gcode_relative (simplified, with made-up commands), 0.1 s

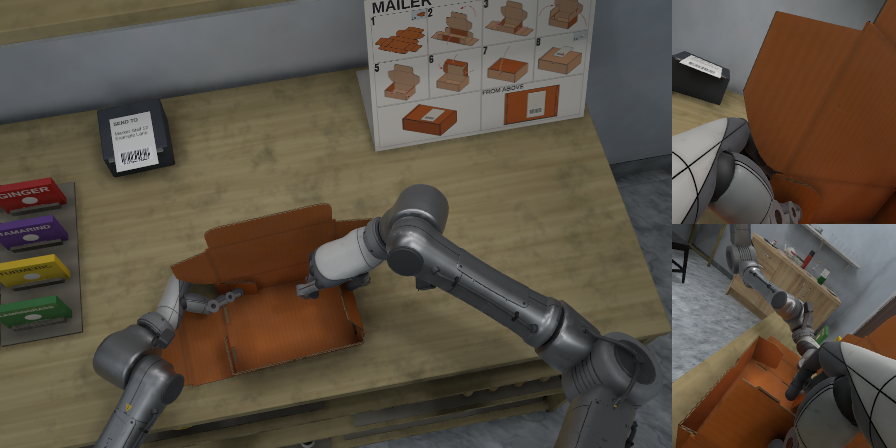R 562 -139 116, 0 13 -99, -4 99 13, 28, tips 15 20 122, 17 81 124, 6 47 80, -11 43 71. L 638 19 41, 6 -89 -46, -100 -4 -7, 2, tips 16 -34 133, 24 -52 135, 8 -51 136, -11 -51 130. Base. Camera 162 -68 1298, 40 -8 -91, -20 -98 0

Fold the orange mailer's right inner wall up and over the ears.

T1 G91 G1 X0.0 Y0.0 Z0.0 A0.0 B0.0 C0.0 S25.8
T2 G91 G1 X0.0 Y0.0 Z0.0 A0.0 B0.0 C0.0 S0.0
